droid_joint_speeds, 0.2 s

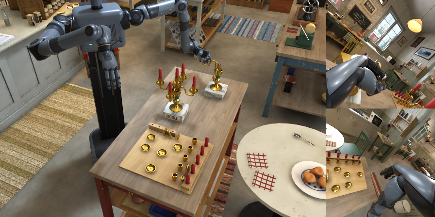R joints 78 44 -46 90 -124 92 -128, 605 -27 425, 0 0 -100, 100 0 0, 96, tips 17 -13 122, 29 106 123, 6 107 125, -18 107 121. L joints 28 106 -121 99 92 93 89, 278 612 232, 82 -57 -9, -57 -81 -11, 9, tips 17 -33 123, 25 -58 124, 6 -58 125, -14 -43 56. Torso joints 794. Base. Camera 1796 -187 1205, -73 25 -63, 32 95 0

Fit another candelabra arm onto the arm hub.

[0.00, 0.00, 0.00, 0.00, 0.00, 0.00, 0.00, 0.00, 0.000, 0.000, 0.000, 0.000, 0.000, 0.000, 0.000, 0.000, 0.000, 0.000, 0.000, 0.000, -0.01, -0.05, 0.00, -0.04, 0.03, 0.05, 0.02, 1.00, 0.000, 0.000, 0.000, 0.000, 0.000, 0.000, 0.000, 0.000, 0.000, 0.000, 0.000, 0.000, 0.000, 0.000, 0.000, 0.00]
